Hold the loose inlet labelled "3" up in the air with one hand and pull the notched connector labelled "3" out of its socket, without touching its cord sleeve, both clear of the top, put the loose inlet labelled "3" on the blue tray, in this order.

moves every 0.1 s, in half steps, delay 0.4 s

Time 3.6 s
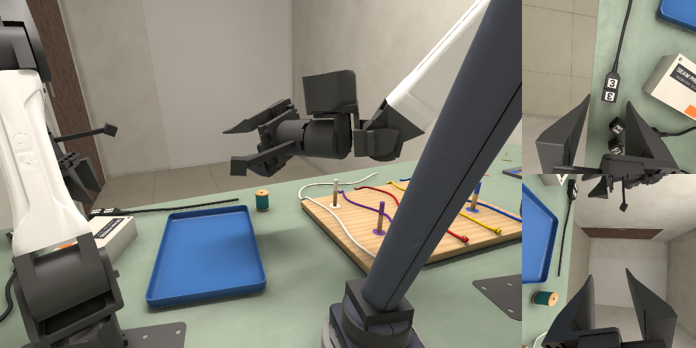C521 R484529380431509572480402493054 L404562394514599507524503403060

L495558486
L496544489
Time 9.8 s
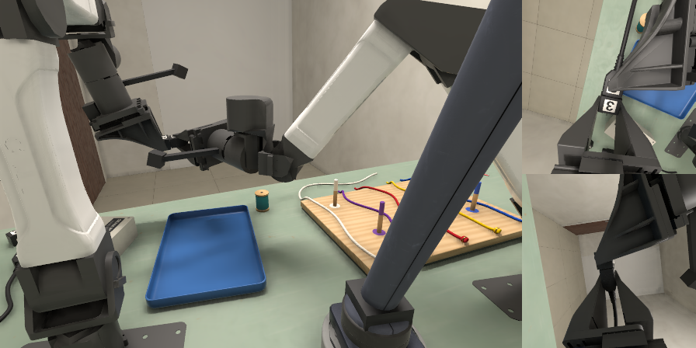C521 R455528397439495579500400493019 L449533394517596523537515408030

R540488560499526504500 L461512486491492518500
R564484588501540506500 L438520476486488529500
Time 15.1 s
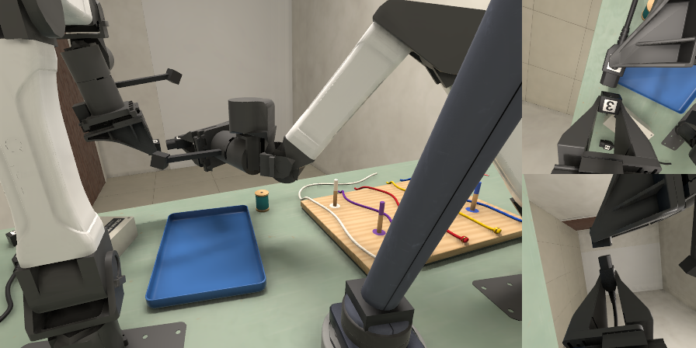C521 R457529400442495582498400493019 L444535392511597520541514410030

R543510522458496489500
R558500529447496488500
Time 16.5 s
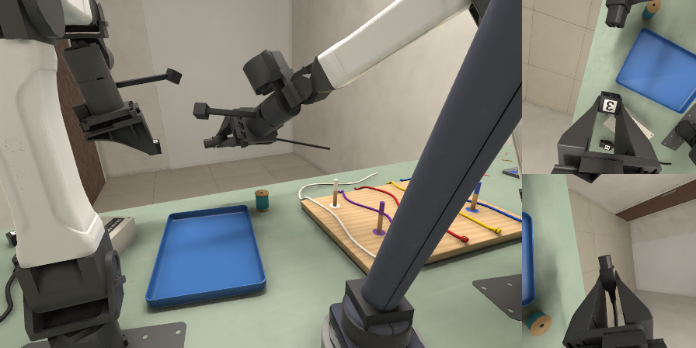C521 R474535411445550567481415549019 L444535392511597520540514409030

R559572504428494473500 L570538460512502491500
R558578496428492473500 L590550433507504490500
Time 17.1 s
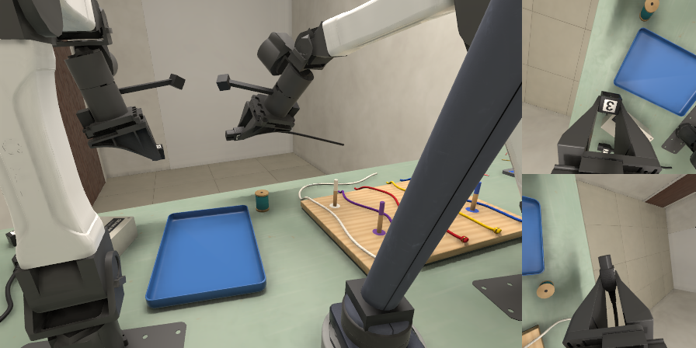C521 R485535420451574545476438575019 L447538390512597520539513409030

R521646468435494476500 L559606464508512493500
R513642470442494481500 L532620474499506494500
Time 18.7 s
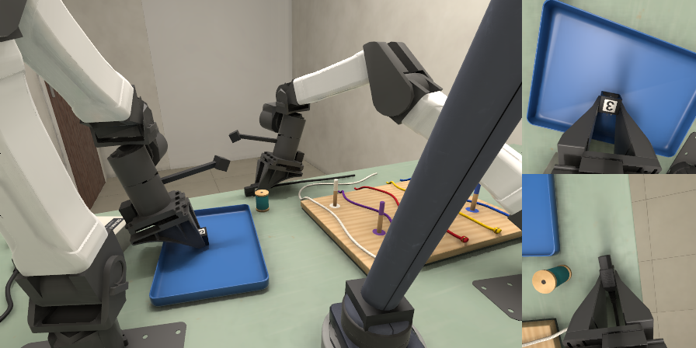C521 R493572418470595491466498594019 L469572366522597512528506404030

R531440476484496488500 L504426455482508497500
R534440481483496490500 L500396463491512496500
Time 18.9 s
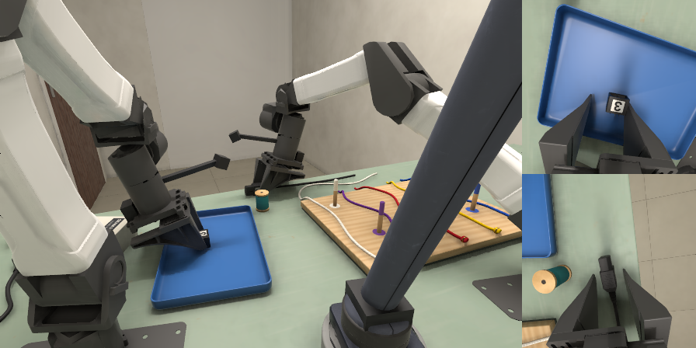C521 R493572418470595491466498594045 L469572368522596515528508404056

R530432500490496497500 L491376478501510496500
R530432517498500503500 L481376488506506495500
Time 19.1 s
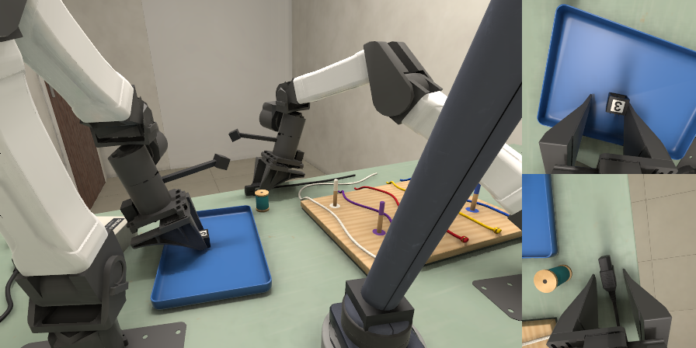C521 R493571419470595492466497594045 L469572368522596515528508404055

R536428515499502504500 L472392497508500496500
R540424507501502506500 L472414501507498498500
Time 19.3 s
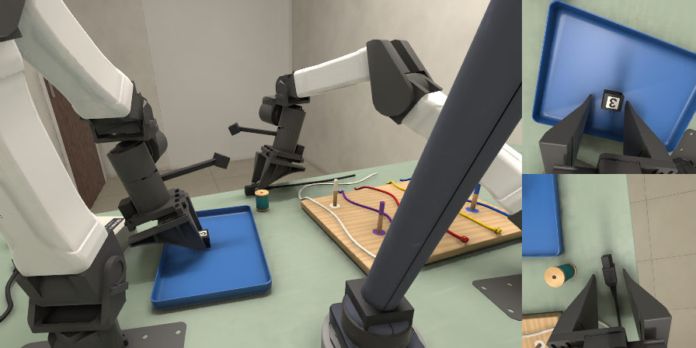C521 R493566418470595491466499594045 L469569366522597510527503404056

R531438498 L481442498504500498500
R520446493501500506500 L491464496502502497500
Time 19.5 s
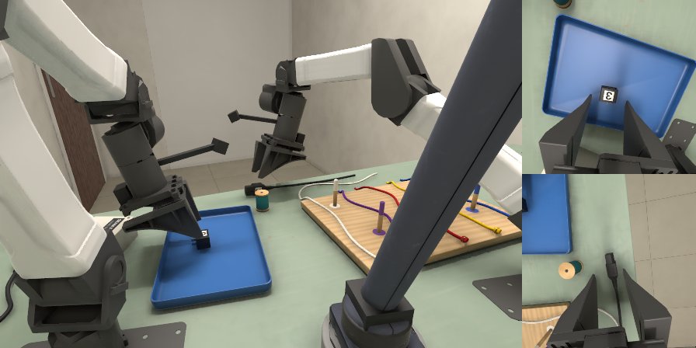C521 R494559418470595491465498594045 L469561365522597511525505403056

L499478494
L502484494
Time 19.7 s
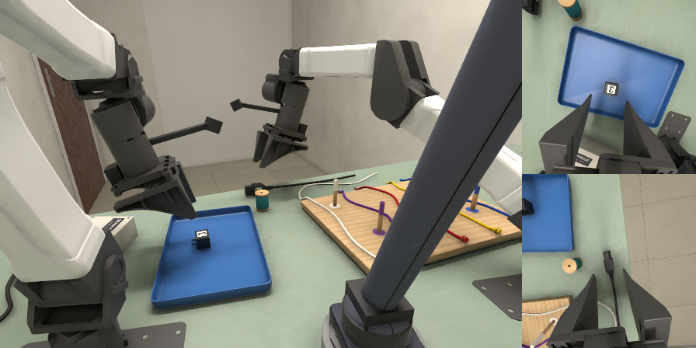C521 R496553420468595492466496594045 L467553366523596514526508404056

R503454492504498508500
R504464495
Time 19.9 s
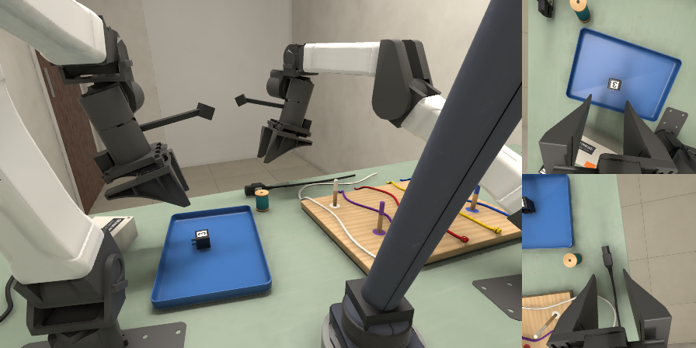C521 R498552421469595492467497594045 L464548367522596516528509404056

hold
hold
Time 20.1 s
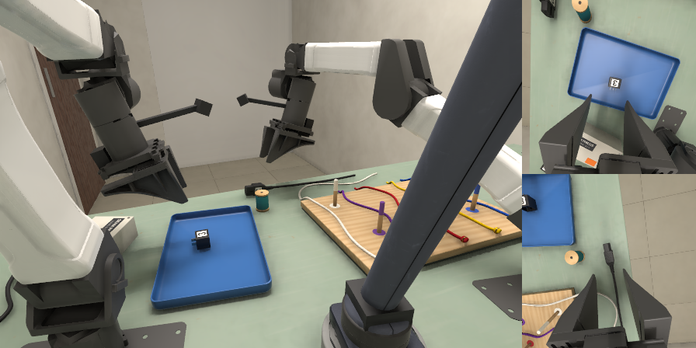C521 R499551421470595491467498594045 L464548367522596515527509404056

hold
R502474497
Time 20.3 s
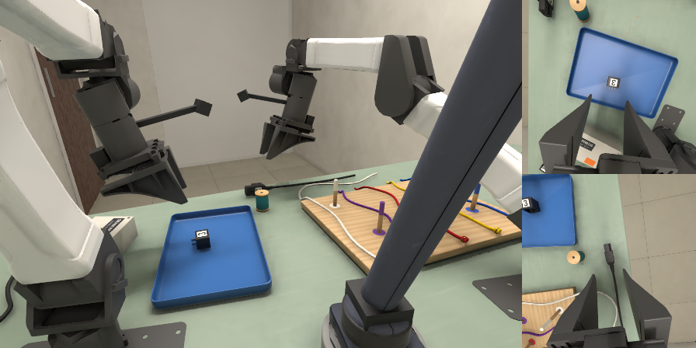C521 R499549421469595492467497594045 L464548366522596514527508404056

hold
hold
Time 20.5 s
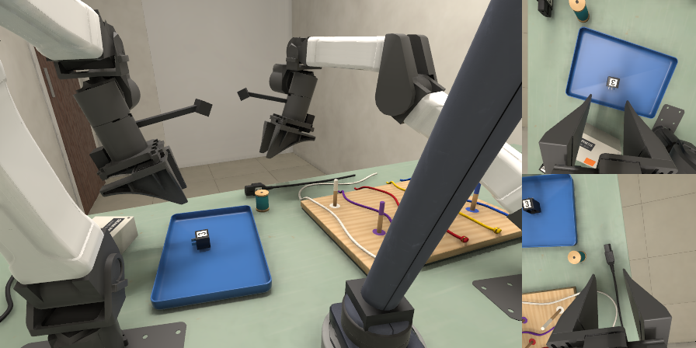C521 R499549420468595492467497594045 L464548366523596514527508404056

hold
hold
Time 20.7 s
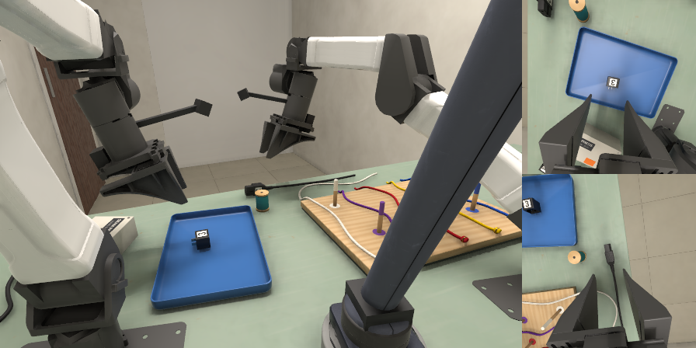C521 R499549420468595492467497594045 L464548366523596514527508404056

hold
hold
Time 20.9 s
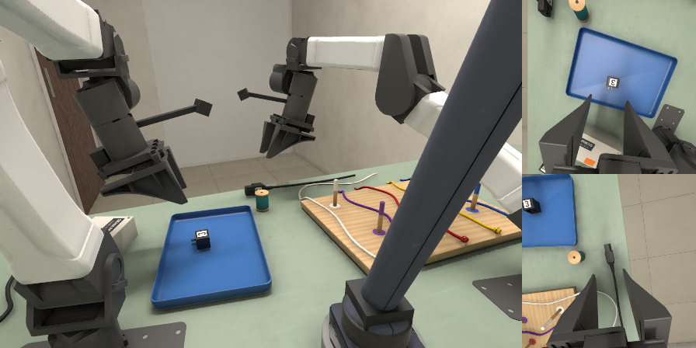C521 R499549420468595492467497594045 L464548366523596514527508404056

hold
hold
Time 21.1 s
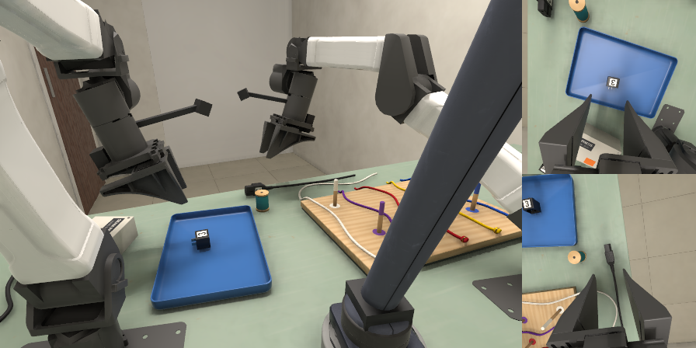C521 R499549420468595492467497594045 L464548366523596514527508404056

done
